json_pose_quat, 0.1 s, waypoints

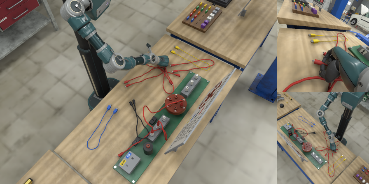R 424 175 797, -17 29 -94, 76 64 7, 0, tips 17 35 106, 19 54 108, 7 44 63, -10 41 57, -21 41 52. Base. Camera 871 -848 2181, -29 44 -85, 87 49 -5
{"arm": {"position": [0.424, 0.175, 0.797], "rotation": [0.138, -0.411, -0.896, -0.100], "gripper": 0.000, "thumb": [0.017, 0.035, 0.106], "index": [0.019, 0.054, 0.108], "middle": [0.007, 0.044, 0.063], "ring": [-0.010, 0.041, 0.057], "little": [-0.021, 0.041, 0.052]}, "base": [0.000, 0.000, 0.000]}

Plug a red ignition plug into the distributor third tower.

{"arm": {"position": [0.423, 0.175, 0.798], "rotation": [0.136, -0.411, -0.896, -0.102], "thumb": [0.019, 0.044, 0.102], "index": [0.020, 0.047, 0.103], "middle": [0.007, 0.046, 0.062], "ring": [-0.010, 0.042, 0.057], "little": [-0.021, 0.041, 0.051]}, "base": [0.000, -0.001, 0.000]}
